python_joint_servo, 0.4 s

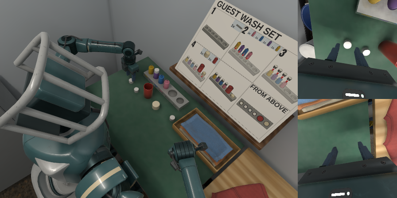R joints 112 78 -108 140 -93 84 -119, 328 -274 122, 17 0 -99, 0 -100 0, 64. L joints 79 58 -84 98 84 -87 40, 474 301 51, 1 -1 -100, -1 -100 1, 47. Torso joints 280. Base. Camera 41 -383 939, 38 45 -81, 79 -61 4
right.servo_j([1.960, 1.358, -1.889, 2.436, -1.617, 1.466, -2.069])
right.gripper.move(0.064)
left.servo_j([1.386, 1.004, -1.469, 1.706, 1.465, -1.519, 0.691])
left.gripper.move(0.047)
torso.move(0.280)
base.move(0.000, 0.000, 0.000)

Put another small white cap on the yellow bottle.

left.servo_j([1.373, 1.003, -1.472, 1.703, 1.456, -1.507, 0.690])
